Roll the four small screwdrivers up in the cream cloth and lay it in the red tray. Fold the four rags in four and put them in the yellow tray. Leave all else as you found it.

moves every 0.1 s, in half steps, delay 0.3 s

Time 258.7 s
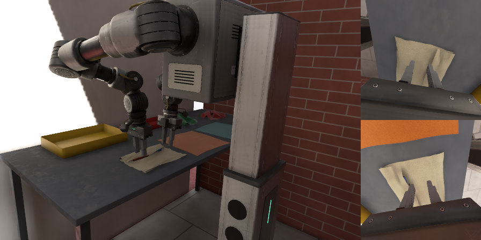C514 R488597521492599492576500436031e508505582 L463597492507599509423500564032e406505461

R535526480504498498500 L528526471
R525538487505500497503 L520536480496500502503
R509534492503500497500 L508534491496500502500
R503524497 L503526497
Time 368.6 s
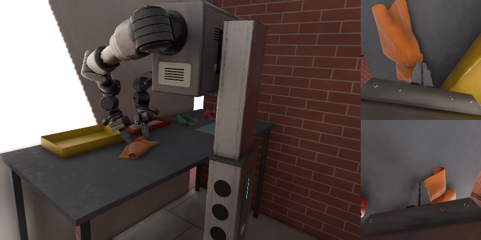C514 R457605565518589458570458442002e490507617 L440605543545589490430542558002e418511498

hold
hold
hold
L499500502500500500510
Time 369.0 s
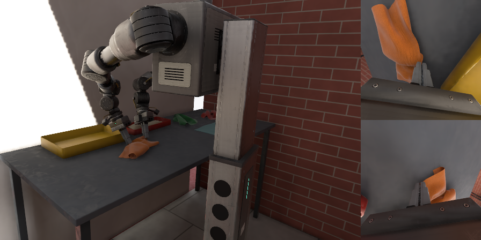C514 R457605565518589457570458442002e490507617 L440605543545589490430542558002e418511498

L495500503500500500516
L493496505
L490490505500500503521
L489472501505502512500
L488456492509502521503
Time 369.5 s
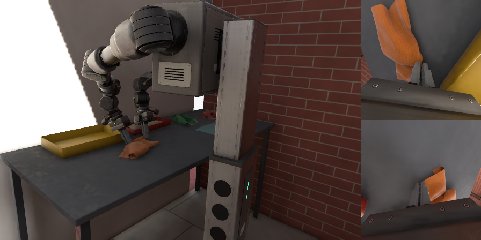C514 R457605565519589457570458442002e490507617 L439604544545589490430542558015e418511498

L488448474510502525500e432450447
L491450458510502525500
L496456446509502523500
L499460443507502522504
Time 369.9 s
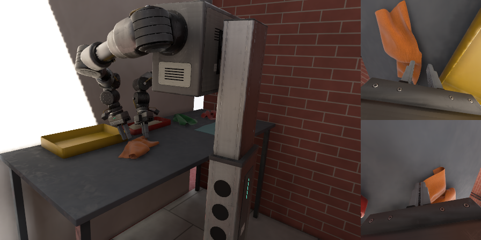C514 R457605565519589457570458442002e490507617 L437596542534594494427530561031e409504492

L500464442506502521500
L500466439506502521500
L501472435504502520500
L502480433503502515500
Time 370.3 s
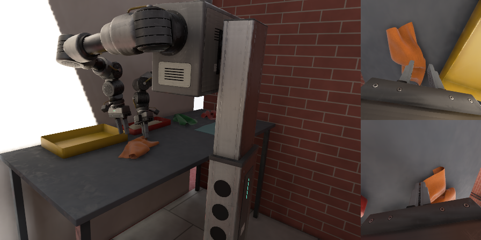C514 R457605565519589457570458442002e490507617 L436588533520598499424516563035e401498483

L505490430502502513500e482478472
L506498431501500508500e487466481
L506502447499500507500e492472491
L503502466e497486495
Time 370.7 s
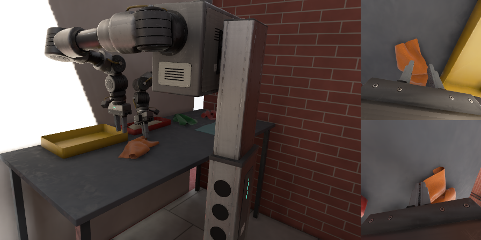C514 R457605565518589457570458442002e490507617 L436583520507600502423504564035e396493475

hold
L501502496
hold
hold
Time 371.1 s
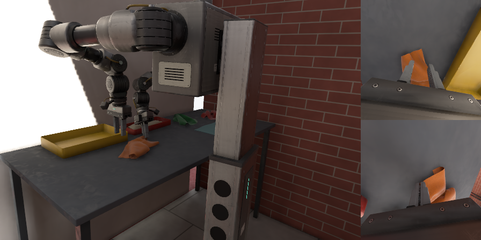C514 R457605565518589457570458442002e490507617 L436583510502600503423500564035e394489472

L500508503500494500500
L500514503500486500500
L499524504500478500500
L499530504500472500500
L499534504500468500500
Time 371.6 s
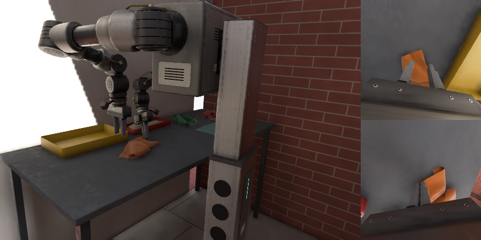C514 R457605565518589457570458442002e490507617 L436583510502600503422500563035e394489472

L500532506500466500500
L499532507500466500500
L499532507500466500500
L499534504500468500500
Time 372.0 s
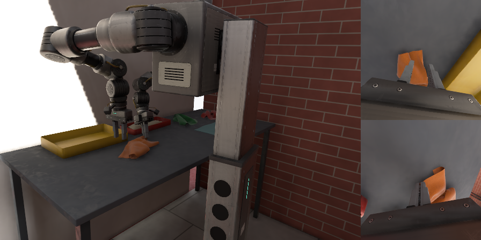C514 R457605565519589457570458442002e490507617 L436588511502600503412501548035e394494472

L499532504502470501500
L497524503502476501500
L499514502500484500500
L500508500
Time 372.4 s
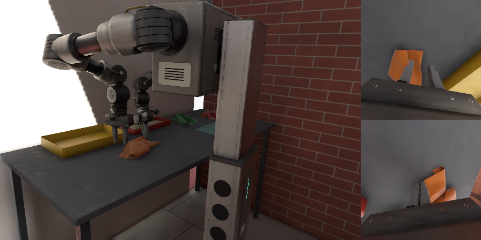C514 R457605565518589457570458442002e490507617 L436595512501600503403501523035e396502472

hold
hold
hold
L500508500500502500497
